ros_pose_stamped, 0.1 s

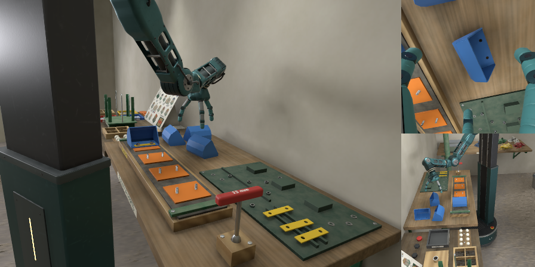R 554 65 1007, 3 1 -100, 25 -97 0, 148, tips 0 -84 152, 73 42 152, -73 42 152. Base. Camera -388 -516 1242, 83 50 -26, 52 -85 4
pose: {position: {x: 0.5542, y: 0.0651, z: 1.0067}, orientation: {x: -0.992, y: -0.124, z: -0.015, w: 0.003}}
gripper: {position: 0.1478}
thumb: {thumb_x: 0.0000, thumb_y: -0.0840, thumb_z: 0.1523}
index: {index_x: 0.0730, index_y: 0.0422, index_z: 0.1522}
middle: {middle_x: -0.0728, middle_y: 0.0420, middle_z: 0.1523}
base: {forward: 0.0000, left: 0.0000, turn_left: 0.000}

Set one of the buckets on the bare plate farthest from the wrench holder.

pose: {position: {x: 0.5912, y: 0.0427, z: 1.0136}, orientation: {x: -0.996, y: -0.093, z: 0.000, w: 0.002}}
gripper: {position: 0.1474}
thumb: {thumb_x: 0.0000, thumb_y: -0.0839, thumb_z: 0.1524}
index: {index_x: 0.0725, index_y: 0.0418, index_z: 0.1523}
middle: {middle_x: -0.0728, middle_y: 0.0420, middle_z: 0.1524}
